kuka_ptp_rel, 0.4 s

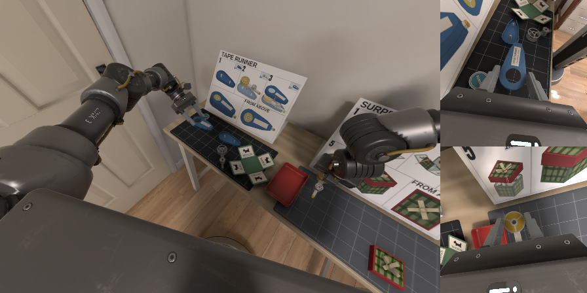R joints 109 26 -130 132 -71 -27 39, 469 -277 79, 38 -19 -90, -45 -89 0, 44. L joints 86 22 -136 33 -27 85 -149, 637 274 59, -27 -72 -64, -94 35 0, 56. Torso joints 718. Camera 121 21 584, 58 16 -80, 26 -96 0

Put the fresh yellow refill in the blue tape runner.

R: PTP_REL {A1 -1.78, A2 -2.20, A3 4.52, A4 -3.23, A5 3.43, A6 -0.54, A7 -16.58}
R: GRIP(38.1)
L: PTP_REL {A1 0.05, A2 0.15, A3 0.04, A4 0.20, A5 -0.04, A6 -0.08, A7 -0.12}
L: GRIP(46.7)
